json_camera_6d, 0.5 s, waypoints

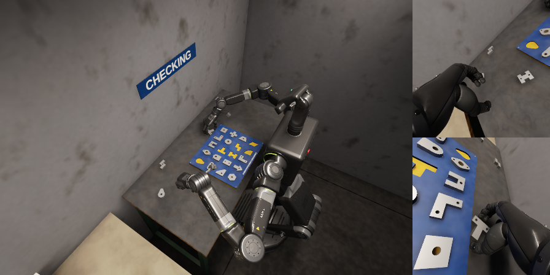R 33 -50 1598, 3 65 76, -79 48 -38, 61, tips 15 8 124, 23 85 125, 6 85 125, -10 40 66, -22 39 59. L -86 245 1089, 3 65 76, 73 50 -46, 44, tips 15 -17 124, 24 -76 125, 7 -76 125, -10 -40 66, -21 -39 59. Base. Camera 2050, -3 -65 -76
{"right": {"position": [0.033, -0.050, 1.598], "rotation": [0.615, 0.587, -0.526, -0.788, 0.482, -0.383], "gripper": 0.061, "thumb": [0.015, 0.008, 0.124], "index": [0.023, 0.085, 0.125], "middle": [0.006, 0.085, 0.125], "ring": [-0.010, 0.040, 0.066], "little": [-0.022, 0.039, 0.059]}, "left": {"position": [-0.086, 0.245, 1.089], "rotation": [0.682, -0.570, 0.459, 0.731, 0.504, -0.460], "gripper": 0.044, "thumb": [0.015, -0.017, 0.124], "index": [0.024, -0.076, 0.125], "middle": [0.007, -0.076, 0.125], "ring": [-0.010, -0.040, 0.066], "little": [-0.021, -0.039, 0.059]}, "base": [0.000, 0.000, 0.000]}

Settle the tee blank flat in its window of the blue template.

{"right": {"position": [0.033, -0.050, 1.598], "rotation": [0.615, 0.587, -0.526, -0.788, 0.482, -0.384], "gripper": 0.029, "thumb": [0.017, 0.040, 0.119], "index": [0.023, 0.067, 0.124], "middle": [0.006, 0.066, 0.122], "ring": [-0.010, 0.040, 0.063], "little": [-0.021, 0.039, 0.057]}, "left": {"position": [-0.086, 0.244, 1.089], "rotation": [0.677, -0.572, 0.463, 0.735, 0.497, -0.462], "gripper": 0.043, "thumb": [0.015, -0.017, 0.124], "index": [0.024, -0.076, 0.125], "middle": [0.007, -0.076, 0.125], "ring": [-0.010, -0.040, 0.066], "little": [-0.021, -0.039, 0.059]}, "base": [0.000, 0.000, 0.000]}
